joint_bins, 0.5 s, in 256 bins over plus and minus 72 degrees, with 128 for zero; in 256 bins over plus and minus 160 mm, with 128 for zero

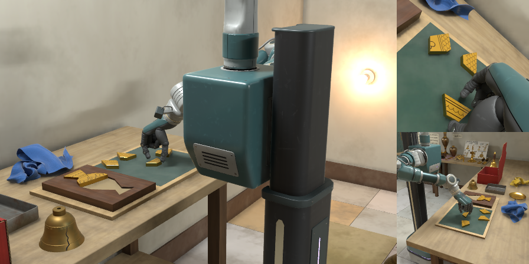R joints 106 66 -124 124 -133 52 -108, 494 -201 40, 0 0 -100, 100 9 0, 24, tips 15 19 124, 15 74 125, 6 43 74, -10 40 66, -22 39 59. Torso joints 574. Base. Camera -559 895 571, 60 -75 -29, -78 -63 -1

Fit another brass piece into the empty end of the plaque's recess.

123 128 132 127 125 128 128 52 128 128 128 128 128 127 128 128 129 127 128 128 129 128 128 127 128 128 128
